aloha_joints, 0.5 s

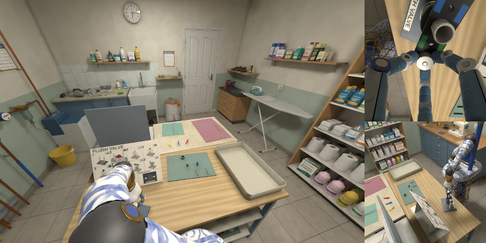R joints -85 36 -57 112 38 53 40, 381 273 974, 0 0 -100, 85 -53 0, 22, tips 0 -21 148, 17 10 148, -15 8 148. Torso joints 575. Base. Camera 27 128 1624, 83 -22 -51, -25 -97 0
[-1.480, 0.627, -0.997, 1.956, 0.668, 0.923, 0.700, 0.16, 0.000, -0.021, 0.148, 0.017, 0.010, 0.148, -0.015, 0.008, 0.148, 0.575, 0.000, 0.000, 0.000]

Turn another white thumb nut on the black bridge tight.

[-1.596, 0.782, -1.210, 1.957, 0.870, 1.048, 1.596, 0.03, 0.000, -0.006, 0.142, 0.002, 0.001, 0.139, -0.002, 0.000, 0.139, 0.575, 0.000, 0.000, 0.000]
